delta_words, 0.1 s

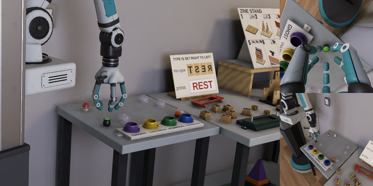R -79 498 1636, 0 100 0, -36 0 93, 47, tips 0 -32 147, 30 -10 147, 19 26 146, -18 25 147, -30 -10 147. Base. Camera 1427, 2 26 97, 100 -8 0

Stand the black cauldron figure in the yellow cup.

R down 7 close 1t500501500i499500500m500500500r499500500l501500500 B500500500
